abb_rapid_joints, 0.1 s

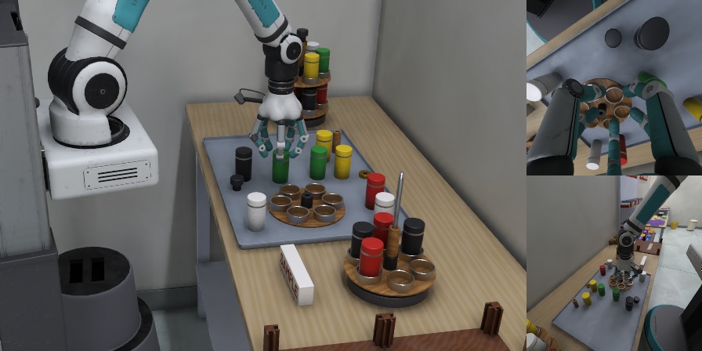R joints -15 27 117 -1 36 18, 508 121 125, -1 -2 -100, 100 -2 -1, 52, tips 0 -34 146, 32 -10 147, 20 28 147, -20 28 147, -32 -10 147. Torso joints 719. Base. Camera -131 -1327 873, 34 82 -46, 93 -37 3
MoveAbsJ [-15.4,27.3,116.9,-1.3,36.3,17.6], vmax, fine, tool0;
g_MoveTo 51.9;
Set_thumb [0.0,-33.6,146.1];
Set_index [31.9,-10.1,146.6];
Set_middle [20.0,27.7,146.5];
Set_ring [-20.0,27.6,146.6];
Set_little [-31.7,-10.4,146.5];
Set_torso [719.2];
Set_base [0.0,0.0,0.0];

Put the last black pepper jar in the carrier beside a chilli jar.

MoveAbsJ [-21.6,27.2,118.1,-0.5,34.8,22.6], vmax, fine, tool0;
g_MoveTo 51.8;
Set_thumb [0.0,-32.9,146.0];
Set_index [32.3,-10.2,146.7];
Set_middle [19.3,27.3,146.8];
Set_ring [-20.2,27.6,146.5];
Set_little [-32.0,-10.5,146.7];
Set_base [-0.1,0.1,0.0];
